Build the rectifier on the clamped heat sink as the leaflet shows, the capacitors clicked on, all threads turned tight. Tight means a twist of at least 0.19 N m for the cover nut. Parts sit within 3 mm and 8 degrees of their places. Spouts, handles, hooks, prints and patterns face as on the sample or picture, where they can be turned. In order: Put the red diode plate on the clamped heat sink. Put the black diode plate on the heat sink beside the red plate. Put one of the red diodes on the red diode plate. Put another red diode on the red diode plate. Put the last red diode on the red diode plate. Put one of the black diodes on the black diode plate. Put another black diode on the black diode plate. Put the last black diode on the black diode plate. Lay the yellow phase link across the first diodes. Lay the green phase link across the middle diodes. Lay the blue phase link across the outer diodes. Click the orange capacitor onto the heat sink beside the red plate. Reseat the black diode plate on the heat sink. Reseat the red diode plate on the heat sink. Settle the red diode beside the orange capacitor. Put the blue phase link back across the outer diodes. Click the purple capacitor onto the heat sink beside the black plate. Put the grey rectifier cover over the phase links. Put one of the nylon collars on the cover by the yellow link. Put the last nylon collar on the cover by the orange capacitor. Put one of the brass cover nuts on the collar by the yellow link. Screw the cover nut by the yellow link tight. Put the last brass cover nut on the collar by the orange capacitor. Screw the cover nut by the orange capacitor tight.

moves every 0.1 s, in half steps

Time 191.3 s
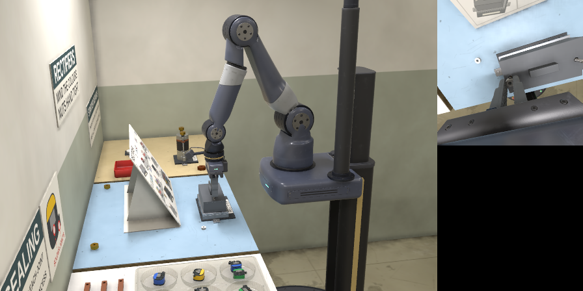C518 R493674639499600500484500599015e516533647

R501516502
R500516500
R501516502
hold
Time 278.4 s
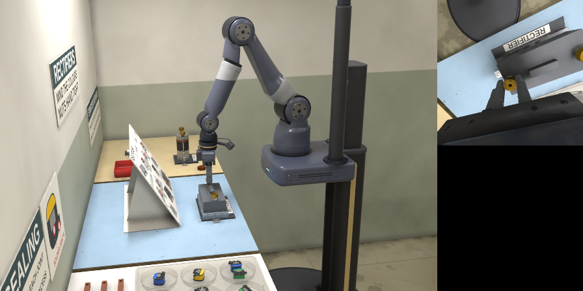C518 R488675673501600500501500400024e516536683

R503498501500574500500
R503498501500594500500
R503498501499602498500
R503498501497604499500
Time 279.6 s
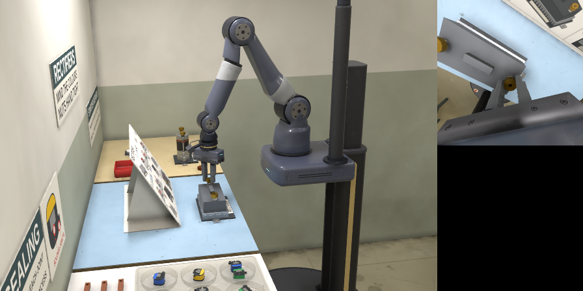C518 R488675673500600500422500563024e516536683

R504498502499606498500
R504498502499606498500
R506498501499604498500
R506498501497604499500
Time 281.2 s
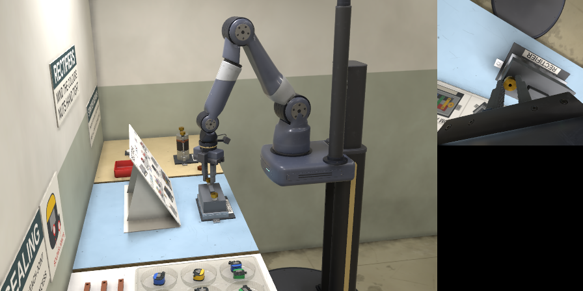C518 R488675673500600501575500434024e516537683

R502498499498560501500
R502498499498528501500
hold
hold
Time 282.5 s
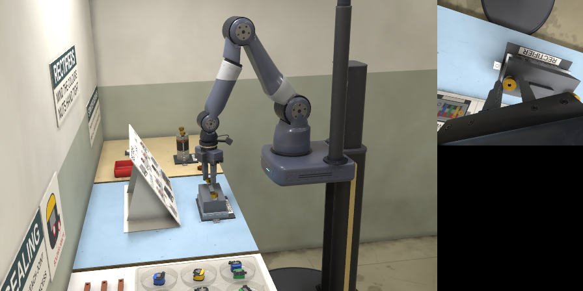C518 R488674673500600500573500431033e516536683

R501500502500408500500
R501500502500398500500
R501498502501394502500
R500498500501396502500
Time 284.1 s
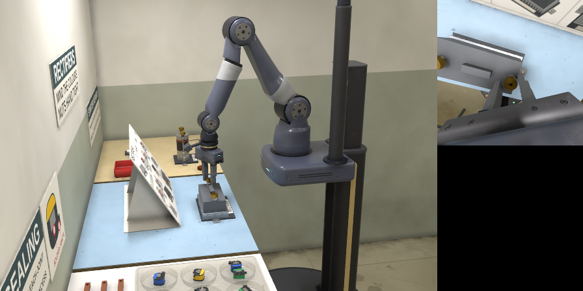C518 R488675673500600500426500567033e516536683

R501498502500394500500
R501500502500396500500
R501500502501396502500
R501500502501396502500
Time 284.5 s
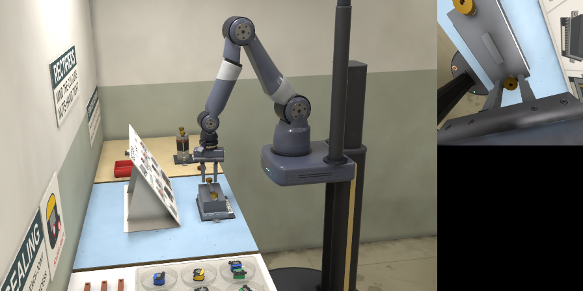C518 R488675673500600499400500493033e516536683

R501498502503396501500
R501498502502396499500
R500500500500396500500
R500500500500394500500
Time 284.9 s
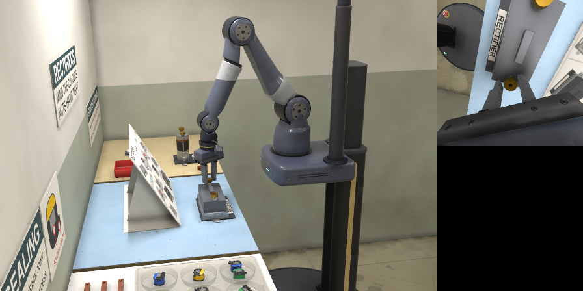C518 R488675673501600500436500424033e516536683

R501498502500396500500
R501498502501402502500
R501500502501416502500
R501500502500440500500
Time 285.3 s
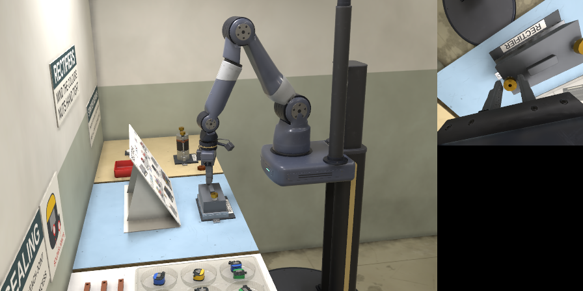C518 R488675673501600501498501400033e516536683

R501498502500472500500
hold
hold
R501500502500500500467
hold
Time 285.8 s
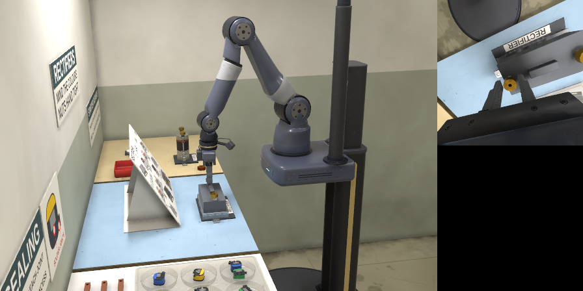C518 R488674673500600501505501400033e516536683

hold
hold
hold
hold
R500500500498518501500
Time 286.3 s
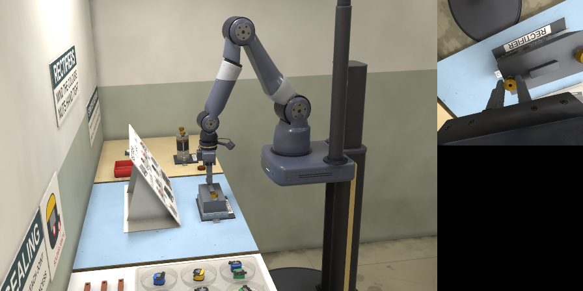C518 R488675673501600501506501400024e516536683

R500500500497548499500
R500500500497574499500
R500500500498590501500
R500500500498602501500
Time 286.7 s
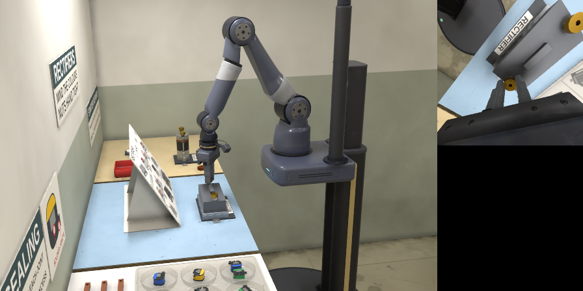C518 R488675673501600500456501410024e516536683

R501500502498606501500
R501500502497606499500
R501498502497606499500
R502498503498604501500
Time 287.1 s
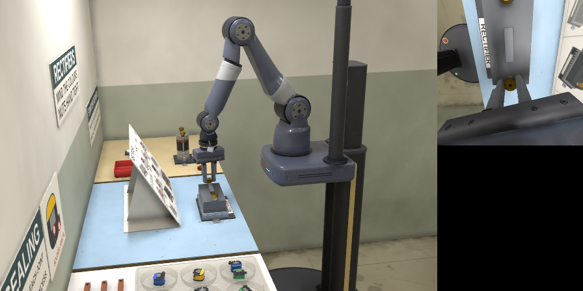C518 R488675673501600500405500469024e516536683

R502498503498604501500
R502498503498604501500
R502498503500606500500
R504498502500606500500
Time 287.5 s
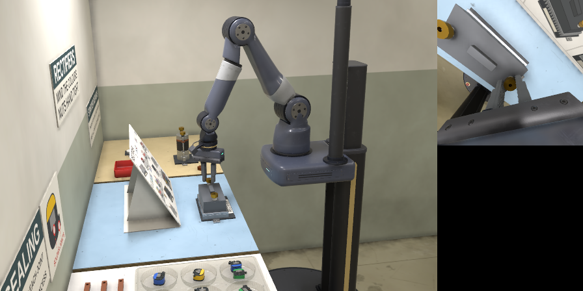C518 R488675673500600500412500547024e516536683

R505498504500604500500
R505498504497604499500
R507498503497604499500
R507498503499606498500
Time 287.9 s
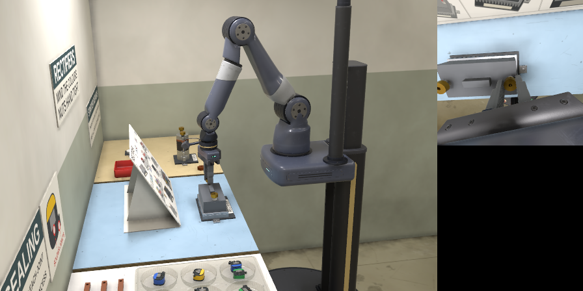C518 R487675673499600500471500596024e516536683

R506498501499606498500
R506498501499604498500
R507498500497604499500
R507498500497604499500
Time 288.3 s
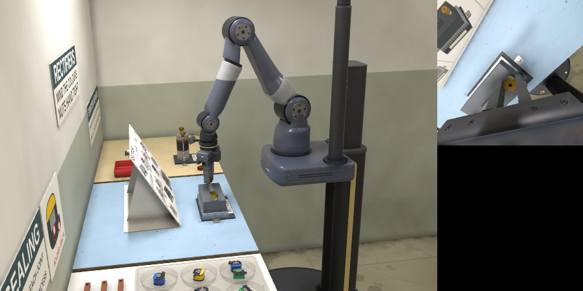C518 R487675673499600501548499588024e516536683

R506498498497606499500
R506498498497606499500
R506498498496606501500
R505498497496604501500
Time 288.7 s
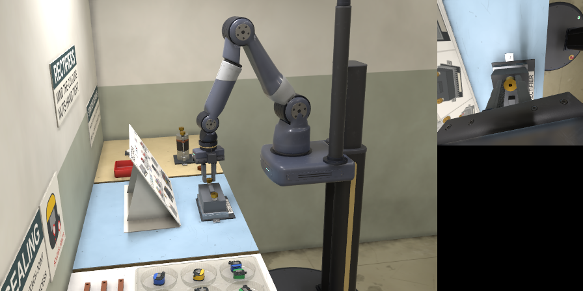C518 R488675674500600502597500526024e516537683

R503498498496606501500
R503498498497606499500
R503498498498604501500
R503498498498598501500
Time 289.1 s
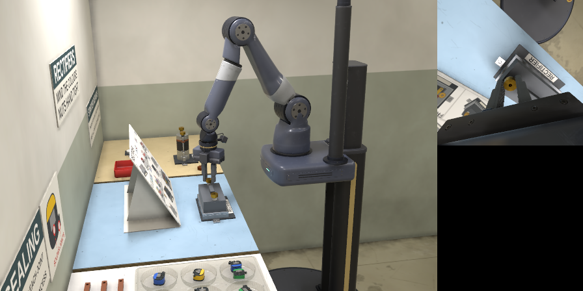C518 R488675674501600501586500448024e516537683

R502498496498584501500
R501498497498558501500
R501498497498526501500
hold
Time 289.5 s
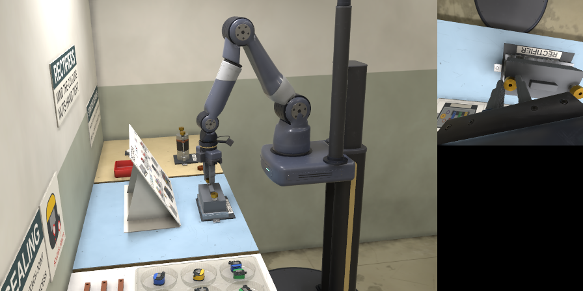C518 R488675673501600501555500417024e516537683

hold
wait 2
R502498499498500501510
R502498499498500501509
R502498499498498501500
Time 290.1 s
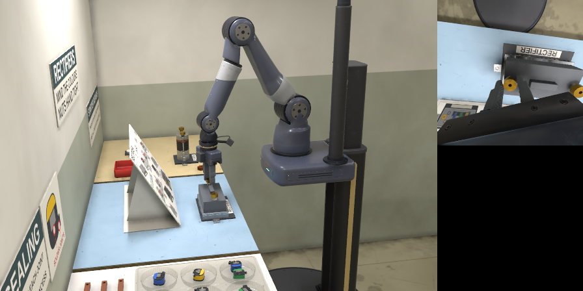C518 R488675673501600501554500416033e516537683

R500498500
R500498500500482500500
R501500502500454500500
R501500502500426500500
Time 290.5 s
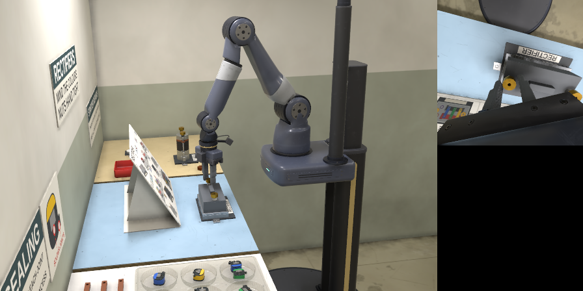C518 R488675673501600501568500427033e516536683

R501498502500408500500
R501498502500398500500
R501500502500396500500
R501500502501396502500
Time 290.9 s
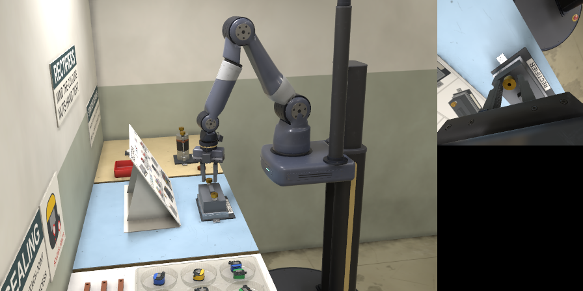C518 R488675673500600501600500492033e516536683

R500500500501394502500
R500498500500396500500
R501498502500394500500
R501498502500396500500
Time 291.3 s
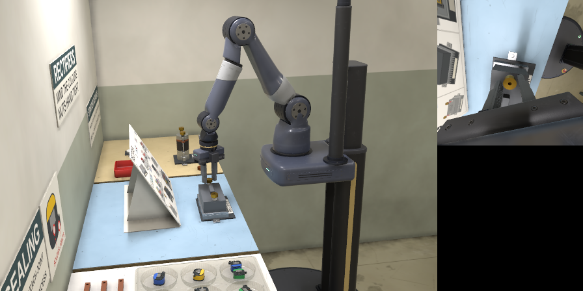C518 R488674673500600500575500566033e517536683

R501500502500396500500
R501500502501396502500
R501500502501394502500
R501498502502394499500
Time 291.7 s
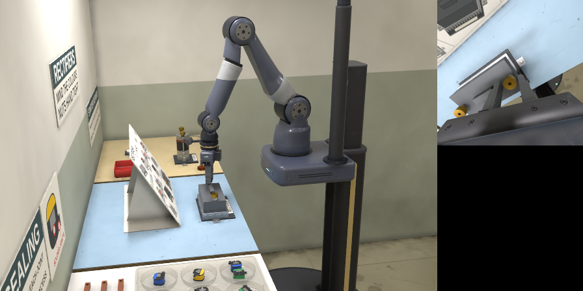C518 R488675673499600500505500600033e517536683

R501498502502396499500
R500500500500396500500
R500500500501396502500
R501500502501396502500
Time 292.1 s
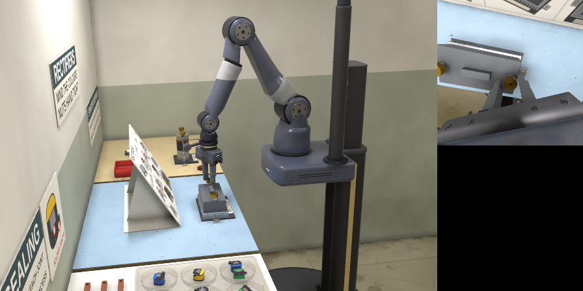C518 R488675673500600500432500573033e516536683

R503498501500396500500
R501498502500394500500
R501500502501394502500
R501500502501394502500
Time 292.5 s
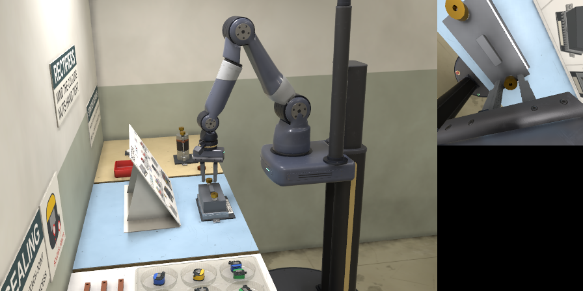C518 R488675673500600499400500502033e516536683

R501498502502396499500
R501498502502394499500
R501500502501396502500
R501500502501394502500
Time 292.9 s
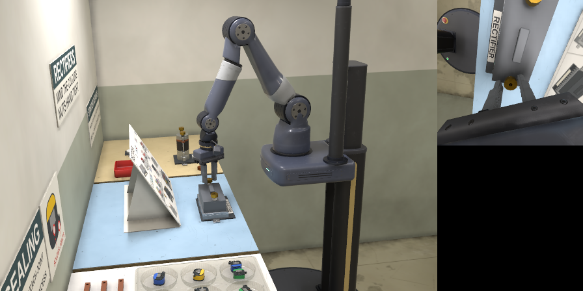C518 R488675673500600500429500429033e516536683

R500498500500396500500
R500498500500402500500
R501500502500416500500
R501500502500442500500
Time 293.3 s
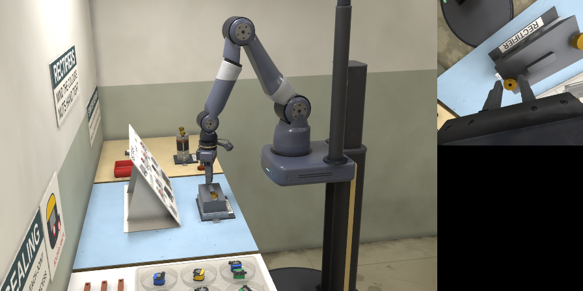C518 R488675673501600500494500400033e516536683

R501500502500474500500
hold
hold
R501498502500500500467
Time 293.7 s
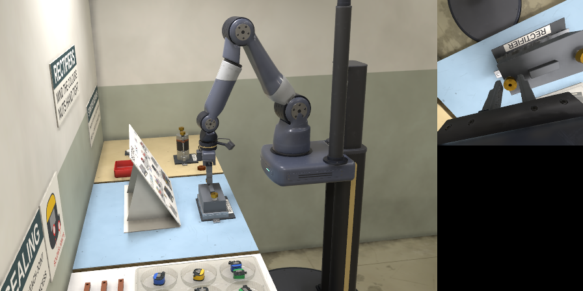C518 R488675673501600500506500400033e516537683

hold
hold
hold
hold
hold
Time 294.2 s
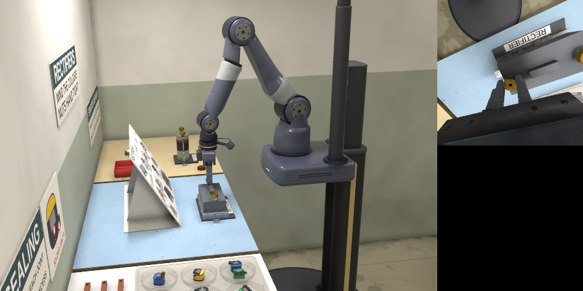C518 R488675673501600500506500400024e516536683

R500500500498516501500
R500500500498546501500
R500500500498574501500
R500500500498594501500
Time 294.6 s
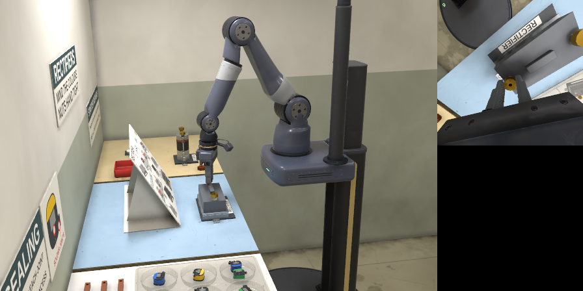C518 R488675673501600500474500403024e516536683

R501500502498602501500
R501500502498604501500
R501500502497604499500
R501498502497606499500
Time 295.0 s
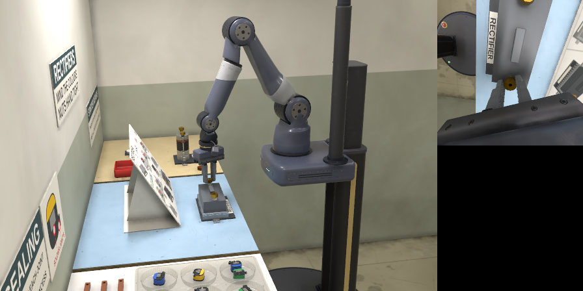C518 R488675673501600500413500450024e516536683

R501498502498604501500
R502498503498604501500
R502498503498606501500
R504498502500604500500
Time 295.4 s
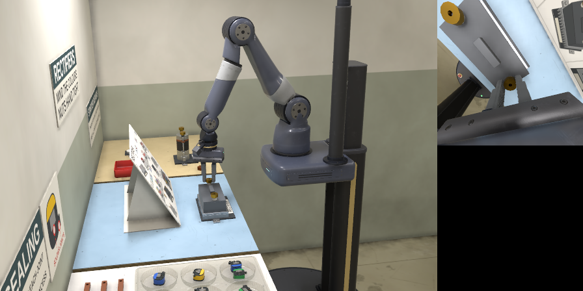C518 R488675673500600500404500528024e516536683

R504498502500604500500
R504498502498606501500
R504498502498606501500
R504498502499604498500
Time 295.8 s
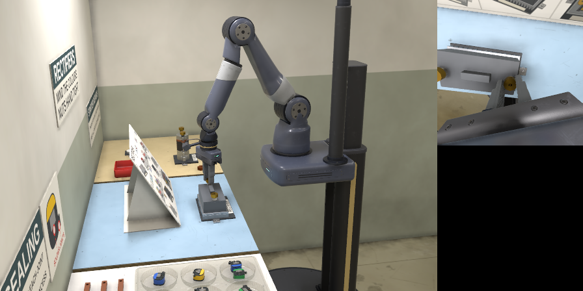C518 R487675673499600500444500583024e516536683

R506498501499606498500
R506498501497606499500
R506498501497604499500
R506498501497604499500
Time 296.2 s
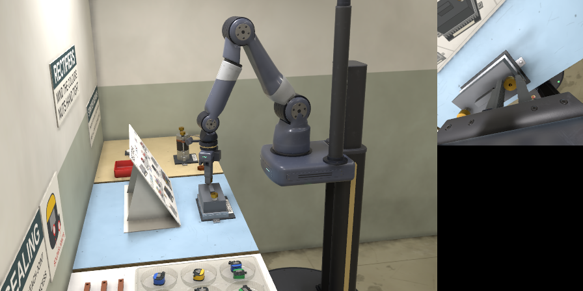C518 R487675673499600501521499598024e516536683

R504498499497604499500
R506498498497606499500
R506498498497604499500
R504498499496604501500
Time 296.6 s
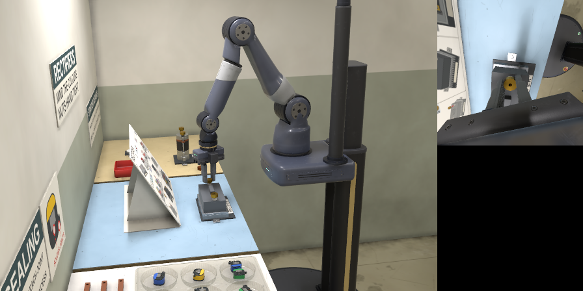C518 R488675674500600502589499545024e516537682

R504498499496606501500
R503498498497606499500
R503498498498606501500
R503498498498604501500
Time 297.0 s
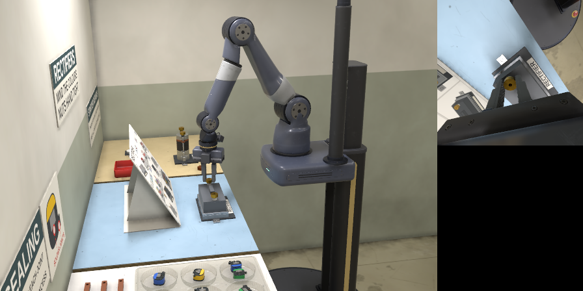C518 R488675674500600501597500476024e516537683

R503498498498598501500
R502498499498586501500
R502498499498560501500
R502498499498528501500
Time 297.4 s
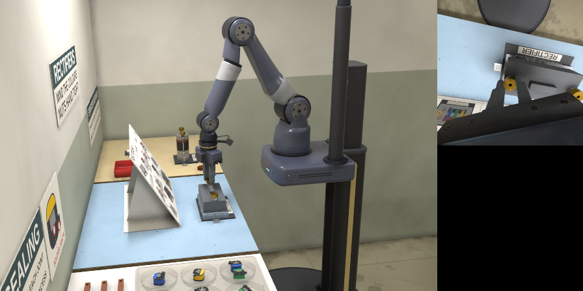C518 R488675673501600501560500420024e516537683

hold
hold
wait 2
R502498499498500501510
R502498499498500501509
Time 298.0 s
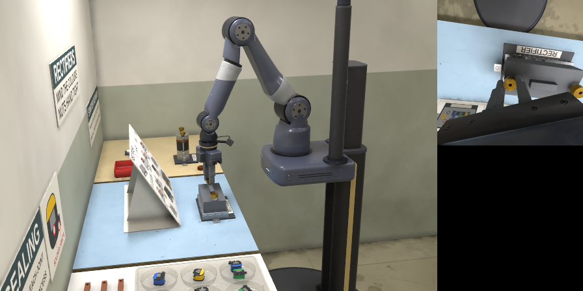C518 R488675673501600501555500416026e516537683

hold
hold
R501498502500484500500
R501498502500456500500
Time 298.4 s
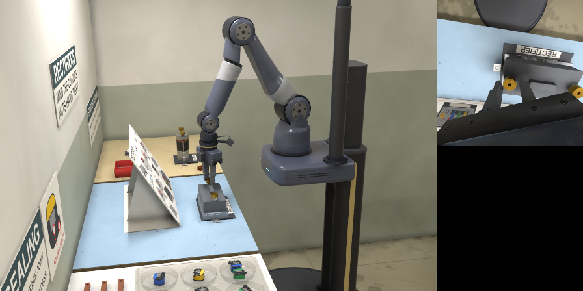C518 R488675673500600500556500417033e516536683

R500500500500438500500
R501500502500432500500
R501500502500446500500
R501498502500476500500
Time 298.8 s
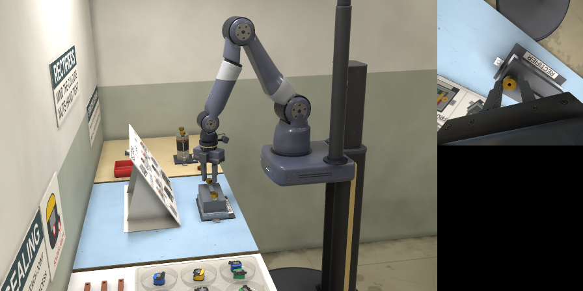C518 R488675673500600500587500450033e516536683

hold
hold
R500500500500500500467
hold
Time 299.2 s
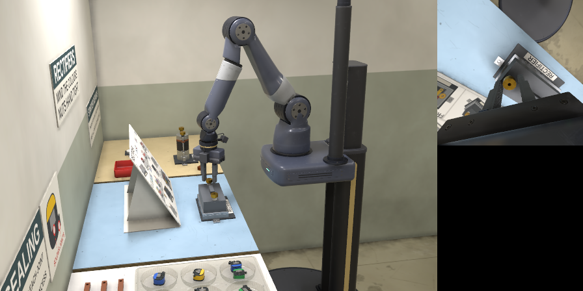C518 R488675673500600500589500455029e516536683

hold
hold
R504500502500506500500
R504500502500516500500
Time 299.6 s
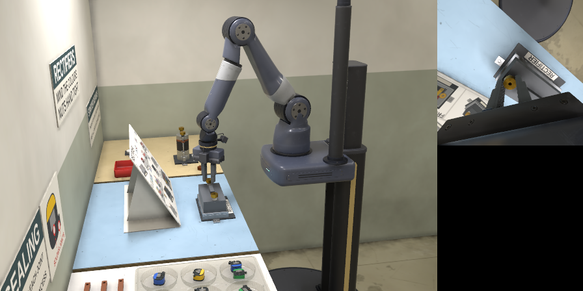C518 R488675673500600500589500454024e516536683

R504500502500522500500
R504500502500524500500
R504500502500520500500
hold
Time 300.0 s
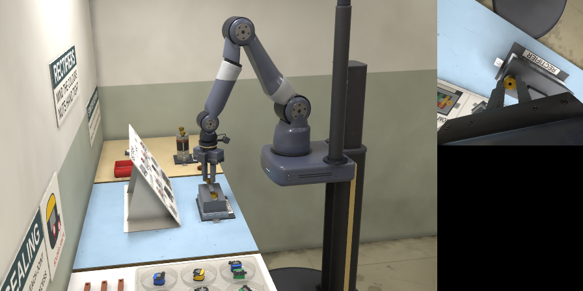C518 R488675673500600501582500443024e516536683

hold
hold
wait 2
R503500501500522500500
R503500501500542500500
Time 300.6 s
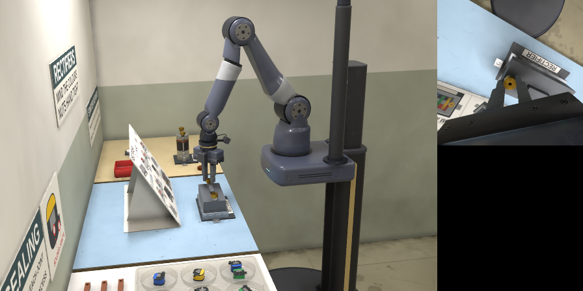C518 R488675673500600501580500440024e516536683

R503500501499548498500
R504500502499546498500
R504500502500532500500
hold
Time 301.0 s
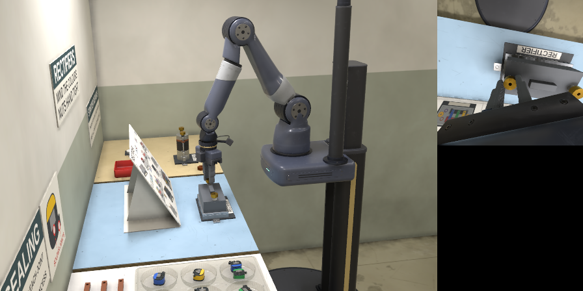C518 R488675673500600500557500418025e516536683

hold
hold
hold
R503500501500504500510
hold
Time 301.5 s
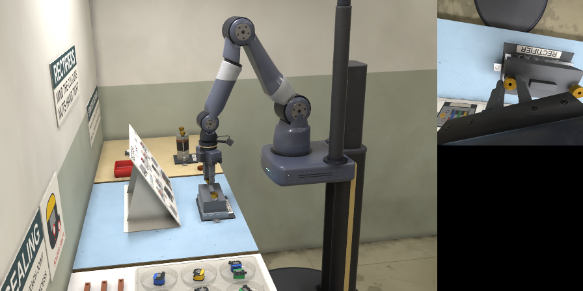C518 R488675673500600500556500417029e516536683

hold
R500498500
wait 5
R501500502
hold
hold
hold
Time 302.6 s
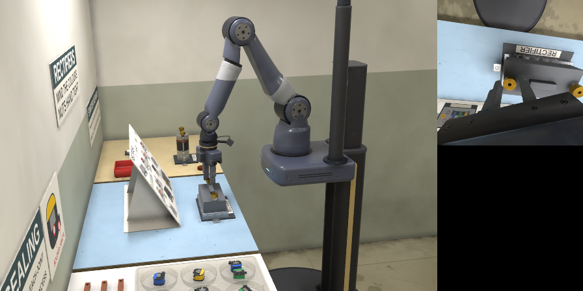C518 R488675673500600501555500416035e516536683

R501490502
R502480503
R505462504
R507446503
